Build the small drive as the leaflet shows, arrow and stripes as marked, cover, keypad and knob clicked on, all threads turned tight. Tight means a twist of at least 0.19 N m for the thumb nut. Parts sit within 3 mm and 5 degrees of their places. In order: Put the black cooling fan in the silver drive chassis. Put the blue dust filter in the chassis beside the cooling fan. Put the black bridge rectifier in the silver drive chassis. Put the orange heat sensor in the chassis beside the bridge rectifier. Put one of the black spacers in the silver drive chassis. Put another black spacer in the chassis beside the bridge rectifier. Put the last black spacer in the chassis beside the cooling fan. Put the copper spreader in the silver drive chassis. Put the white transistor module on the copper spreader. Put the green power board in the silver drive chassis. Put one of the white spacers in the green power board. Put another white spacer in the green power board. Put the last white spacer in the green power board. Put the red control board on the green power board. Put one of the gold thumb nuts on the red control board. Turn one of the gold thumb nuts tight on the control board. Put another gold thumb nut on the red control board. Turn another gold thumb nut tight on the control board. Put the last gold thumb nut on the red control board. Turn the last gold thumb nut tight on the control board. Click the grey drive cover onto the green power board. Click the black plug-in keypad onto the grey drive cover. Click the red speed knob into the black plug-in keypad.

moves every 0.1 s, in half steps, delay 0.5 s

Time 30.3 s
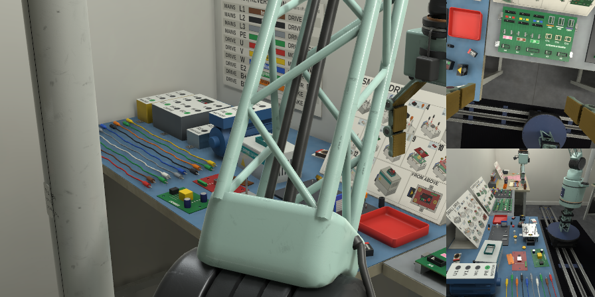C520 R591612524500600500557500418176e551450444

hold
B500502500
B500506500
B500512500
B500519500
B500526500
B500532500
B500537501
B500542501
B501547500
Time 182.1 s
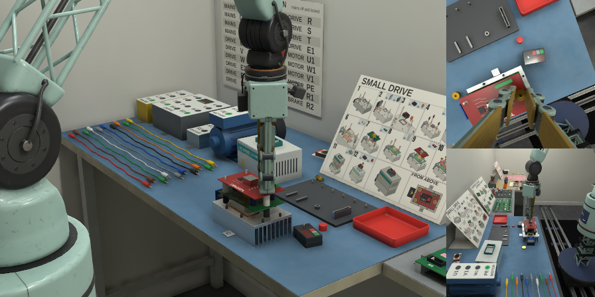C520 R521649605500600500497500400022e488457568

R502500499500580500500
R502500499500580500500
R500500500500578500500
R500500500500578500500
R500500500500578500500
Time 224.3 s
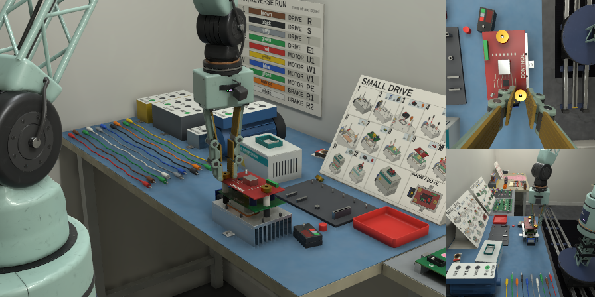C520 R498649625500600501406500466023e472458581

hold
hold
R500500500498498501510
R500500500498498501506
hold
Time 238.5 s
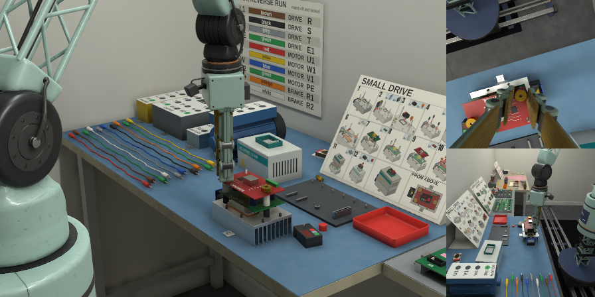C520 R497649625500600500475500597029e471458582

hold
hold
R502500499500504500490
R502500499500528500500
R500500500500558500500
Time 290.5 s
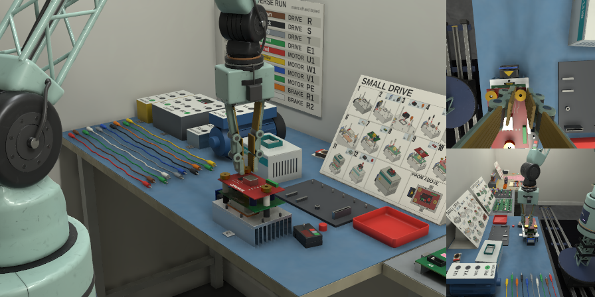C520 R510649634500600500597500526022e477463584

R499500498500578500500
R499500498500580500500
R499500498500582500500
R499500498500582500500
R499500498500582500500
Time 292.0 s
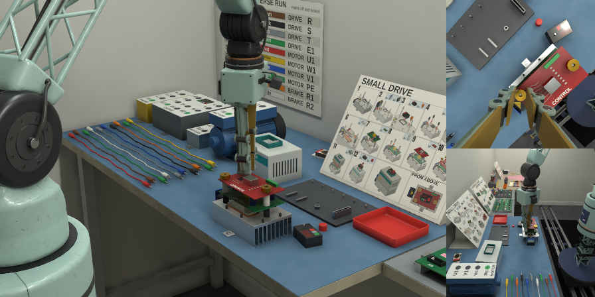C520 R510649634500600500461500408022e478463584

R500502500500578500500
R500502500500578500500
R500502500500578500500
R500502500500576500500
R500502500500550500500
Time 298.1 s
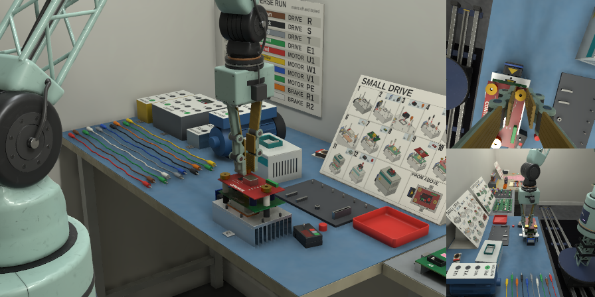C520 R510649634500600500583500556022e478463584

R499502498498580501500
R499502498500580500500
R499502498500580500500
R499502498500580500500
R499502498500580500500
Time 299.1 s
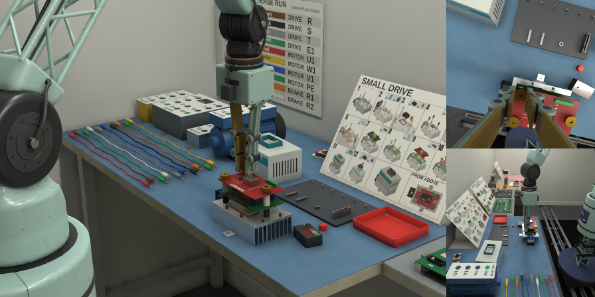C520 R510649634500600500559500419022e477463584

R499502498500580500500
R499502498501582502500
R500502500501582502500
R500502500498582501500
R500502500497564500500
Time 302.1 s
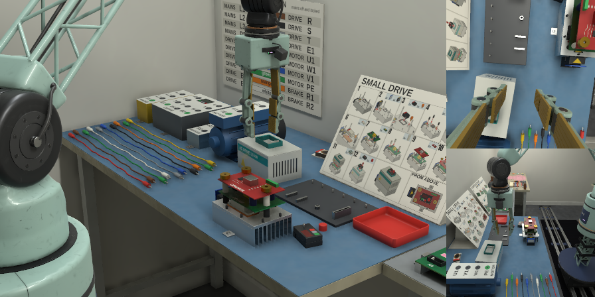C520 R523641684499600497414498449063e479482602

R503520510
hold
R500500500
hold
hold
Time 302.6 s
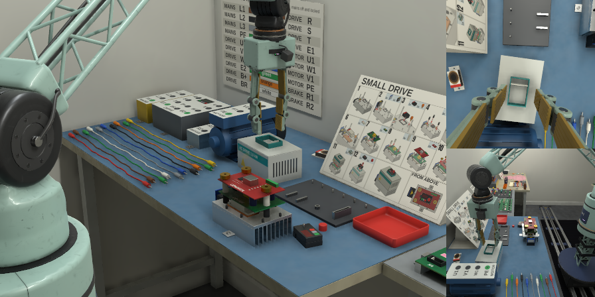C520 R528648704499600498412498452063e482502615

hold
hold
R499500498
hold
hold
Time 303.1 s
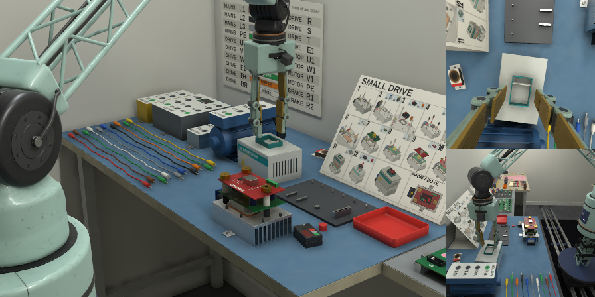C520 R528649705499600500412499452063e482503616

hold
R501512502
R500526503
R500534503
R498528501
R500518500
R499510498
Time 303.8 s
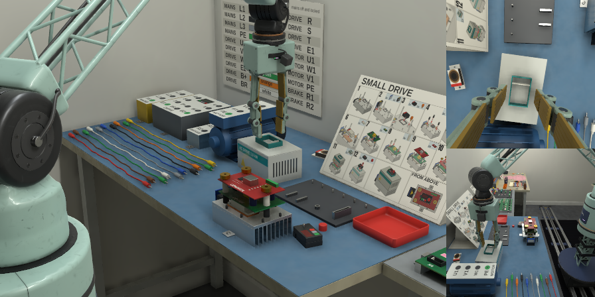C520 R528649705500600500412500452063e482503616

hold
R500500500
hold
R501500502500500500475
hold
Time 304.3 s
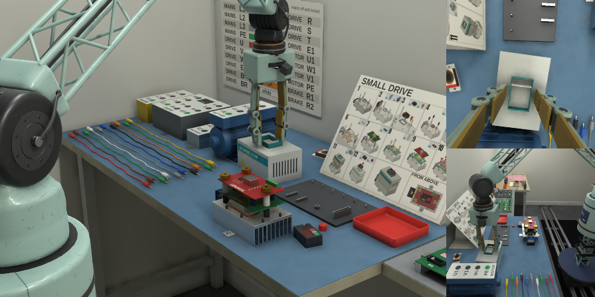C520 R528656705499600500412499452063e483507618

R500500500
hold
hold
hold
hold
hold
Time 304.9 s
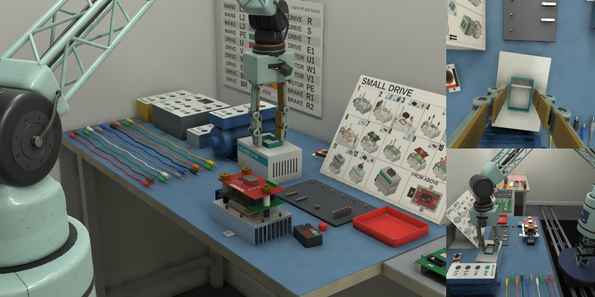C520 R528656705500600500412500452054e483507618

R498460488
R497418474
R489392449500498500500
R486402429
R482408409497498503500
R480408397497496503500
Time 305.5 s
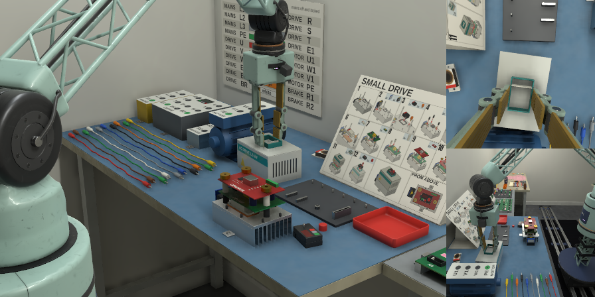C520 R528656705500600500412499452046e483507618

R481416389494496502500
R479424383494496502500
R477450380494496502500
R477480380494496502500
R479502380493496504500
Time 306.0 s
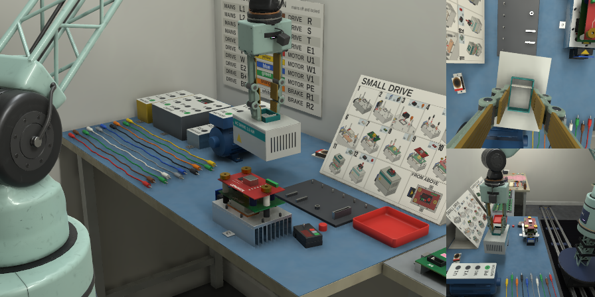C520 R524628684501600503413502450046e476475597

R479506380493496504500
R477506380494496502500
R478508381494496502500
R481508394494496502500
R483508410
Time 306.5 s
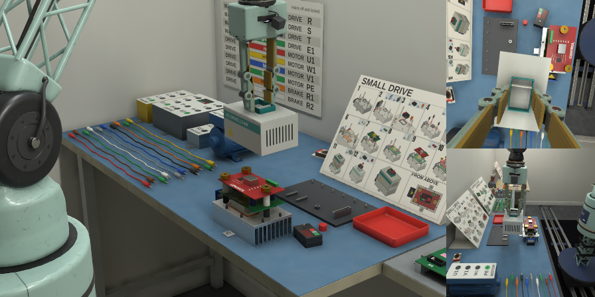C520 R519617655501600503415503447046e471456579

R487514436494498502500
R494520461
R498516481
R498506494
hold
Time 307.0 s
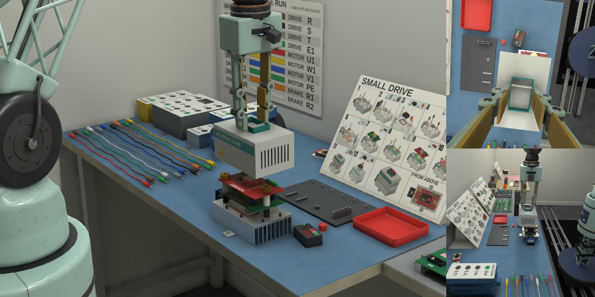C520 R514619625501600502417502444046e469445562

hold
R500524500
R500546500
R501556502
R500550500
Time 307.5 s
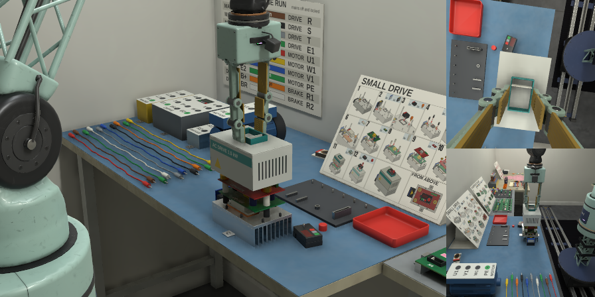C520 R512622617500600500417500444046e470444560

R500552500
R500550500
R500534500
R500516500
R499508498
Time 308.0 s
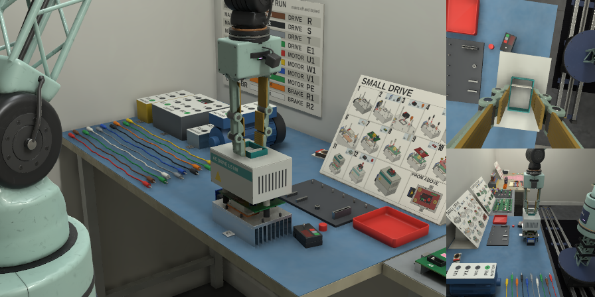C520 R512632617499600500417499444046e473448565

R500508500
R500510500
R500510500
hold
hold
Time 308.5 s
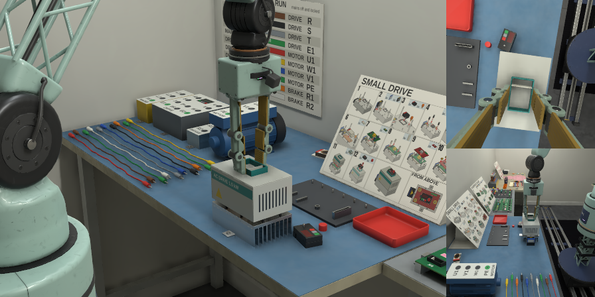C520 R512642617500600500417500444046e478454571

R500510500
R500520500
R500528500
R500536500
R500536500
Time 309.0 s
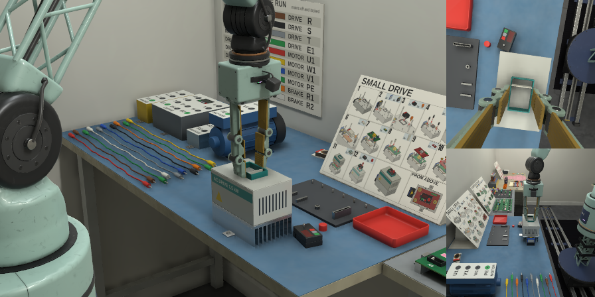C520 R512643617500600500417500444046e479455572

hold
hold
R500518500
R500502500
R500498500
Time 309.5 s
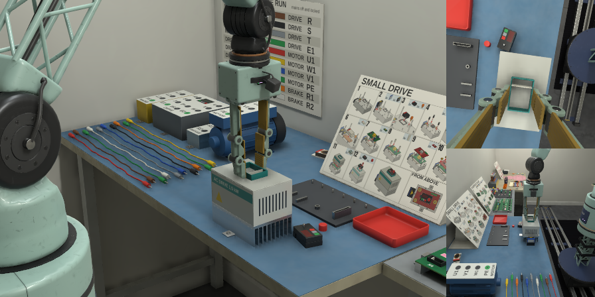C520 R512644617500600500417500444046e479456573

R500496500
hold
hold
R500496500500500500510
R500496500500500500508
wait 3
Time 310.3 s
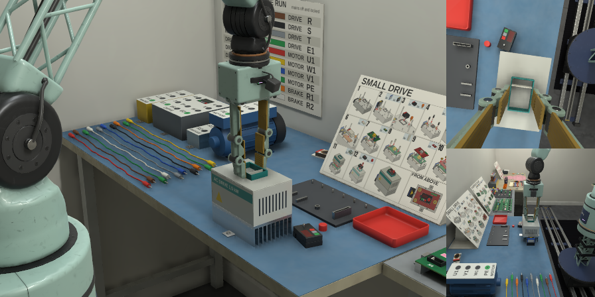C520 R512644617500600500417500444046e479455572

hold
R502486499
R503462497
R515456490500504500500
R530474480500508500500
R556494470500512500504
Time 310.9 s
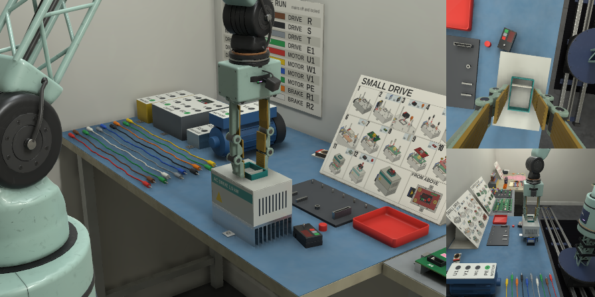C520 R512643617500600500417500444054e479455572

R577498455500516500500
R591498447500520500500
R594502444499520498500
R582512451499518498500
R563526464497514497500
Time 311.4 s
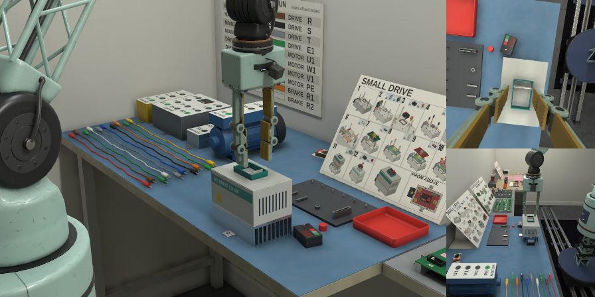C520 R516636615500600500416500446054e477451566

R541550474497510497500
R520576489
R507594496
R500598500
R498584501
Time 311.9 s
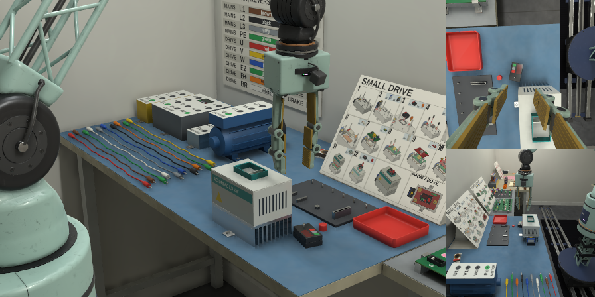C520 R538636602499600501408499461058e491453557

R498562501
R498536501
R499514498
R500502500
hold
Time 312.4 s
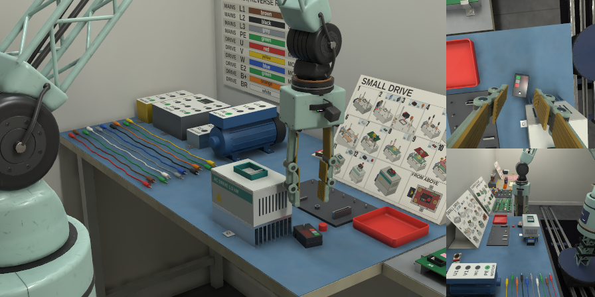C520 R544657599499600500406499465058e505467564

hold
R499514498
R499526498
R500538500
R500538500
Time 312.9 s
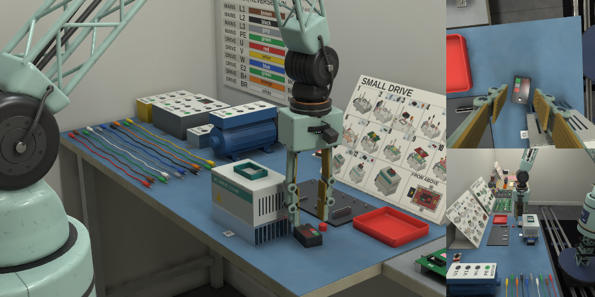C520 R544666599500600500406500465058e509473568

R500528500
R500512500
hold
hold
R500500500500502500475
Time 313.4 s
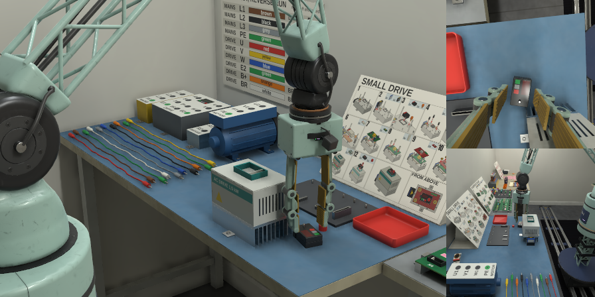C520 R544671599500600500406500465058e511476570

hold
R500500500500500500500
hold
hold
hold
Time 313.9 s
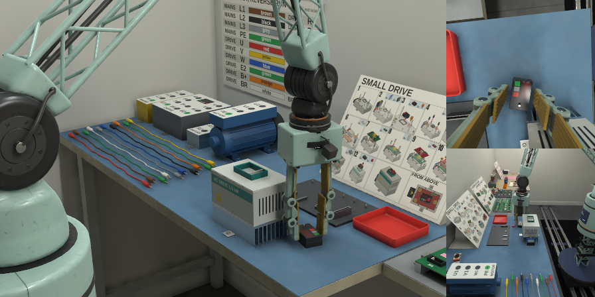C520 R544674599500600500406500465058e513479572

hold
R500500500500500500490
hold
hold
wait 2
R500460500
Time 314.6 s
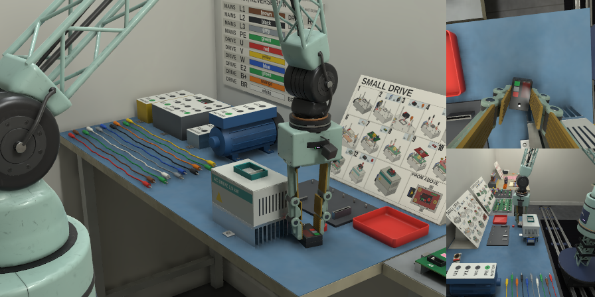C520 R544674599500600500406500465041e513479572

R500420500
R497398500
R500404500
R500404500497498503500
R498404501498494501500
R494406505498482501500
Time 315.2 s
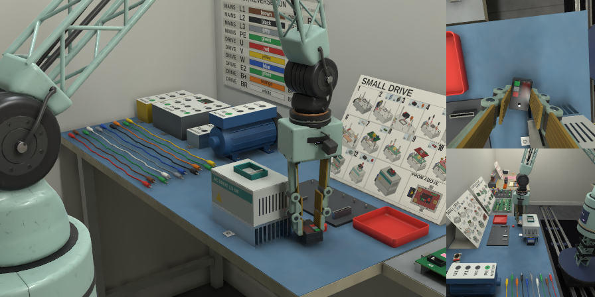C520 R544669599500600500406500465041e511477571

R489412506498468501500
R485444510498452501500
R480480514498438501500
R477498516498428501500
R476498515501424502500
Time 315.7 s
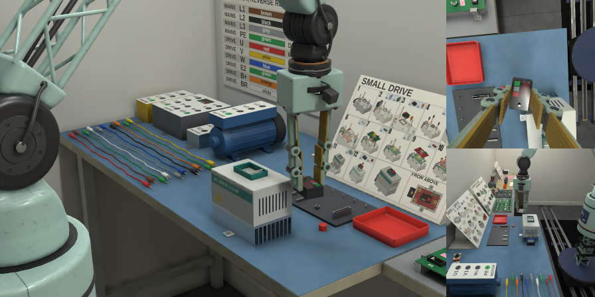C520 R544642599501600500408501462041e498458559

R476498515501422502500
R476498515501422502500
R474498516501422502500
R474500516500424500500
R474500516500424500500
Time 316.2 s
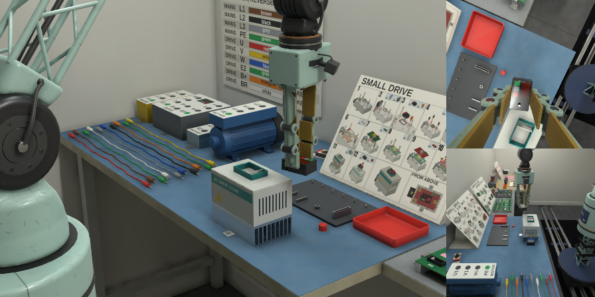C520 R538632602500600499441500419041e489451556

R473498514500422503500
R473498514500422503500
R474500516501422502500
R476502515501422502500
R476500515500422500500
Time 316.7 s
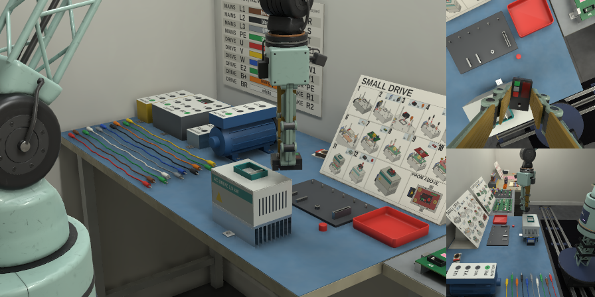C520 R531632606501600500512500401041e485450558

R474500516500422500500
R474500516500422500500
R474502516501422502500
R473502514501424502500
R475502513501424502500
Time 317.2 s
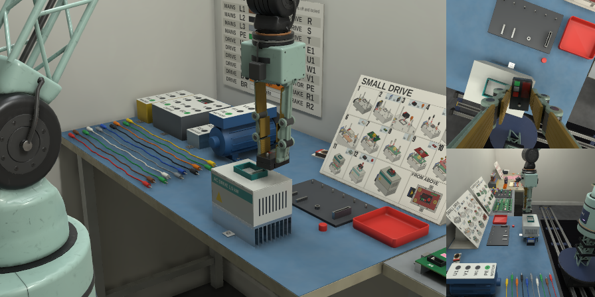C520 R524632611500600500581500442041e480449561

R476502515501424502500
R479502515501434502500
R483504511500446500500
R489512506500462500500
R494520505501478502500
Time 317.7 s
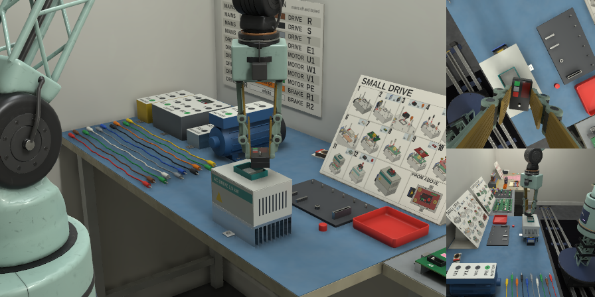C520 R517632614500600500600500505041e477449564

R497514503501490502500
hold
hold
R500500500
R500502500
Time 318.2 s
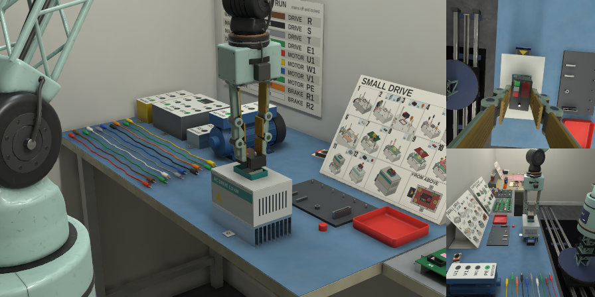C520 R512634617500600500585500553041e474449566

R500504500499498498500
R501506502
R501508502
R500510500
R500516500
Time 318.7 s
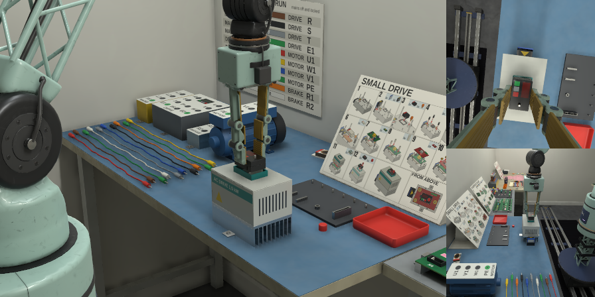C520 R512635617499600500583500555041e475450567

R500520500
hold
hold
R500504500
hold
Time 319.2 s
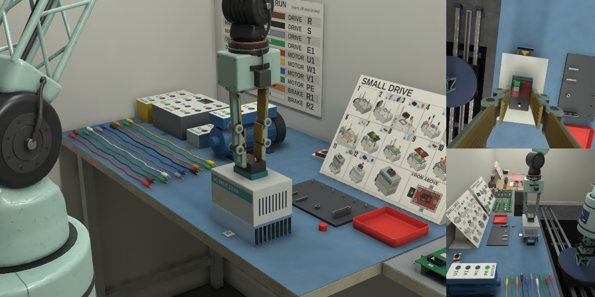C520 R512638617500600500583500556041e476452569

R500504500
hold
hold
R500512500
R500522500
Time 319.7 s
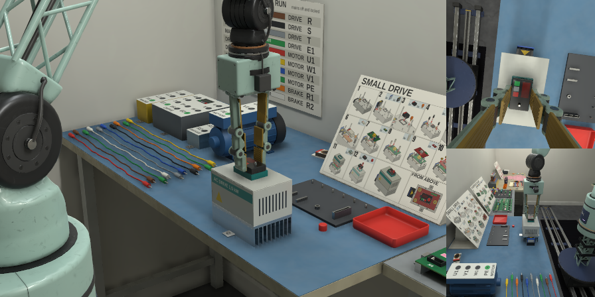C520 R512640617500600500583500556041e477453570

R500532500
R500538500
R500538500
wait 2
R500520500
R500504500
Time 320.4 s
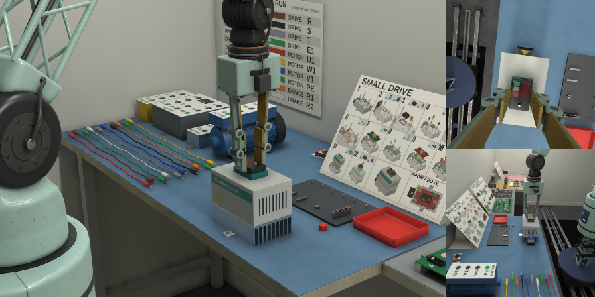C520 R512640617500600500583500556041e477453571

R500500500
hold
R500498500
hold
hold
R500498500500500500510
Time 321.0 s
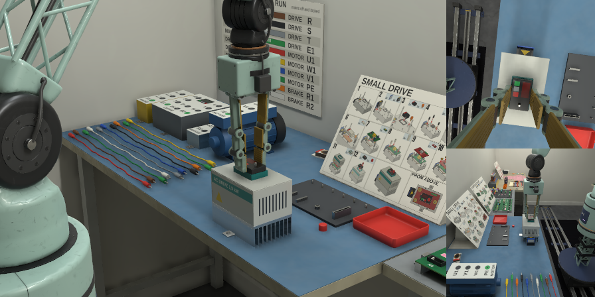C520 R512640617500600500583500556041e477453570

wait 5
R504480499500504500500
R513440500500512500500
R527428496500524500500
R545456495500540500500
R566488492498558501485
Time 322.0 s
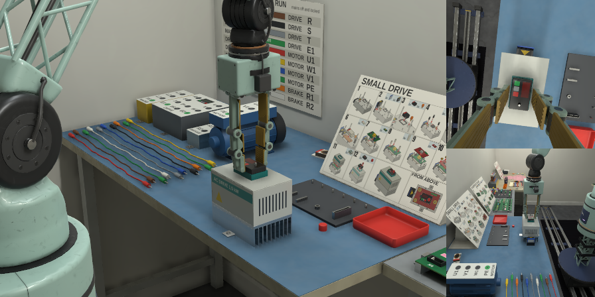C520 R512640617500600500583500556051e477453570

R579496489498572501500
R588512488500578500500
R591540488499580498500
R589570489499578498500
R584588488500572497500
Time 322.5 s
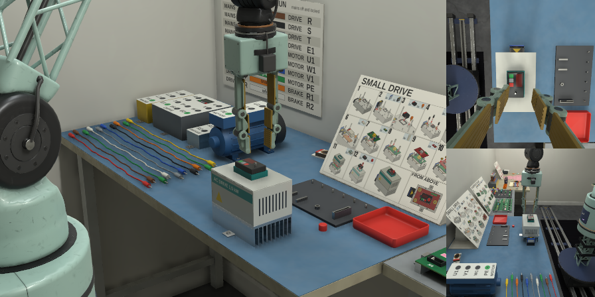C520 R520628617500600500594500535051e477448562

R572596487501562494500
R555598491501548494500
R535598495501532494500
R516598497501516494500
R504586499
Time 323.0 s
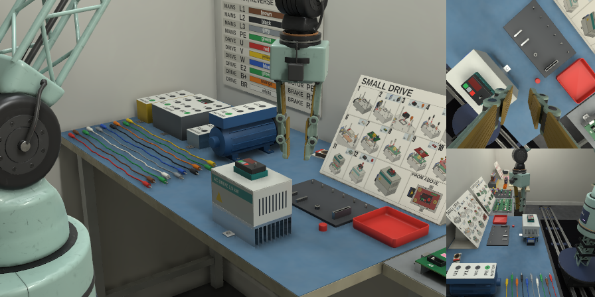C520 R541635614498600499595502469036e492457564

R500564500
R499538498
hold
R497502500
R498500501500500500500
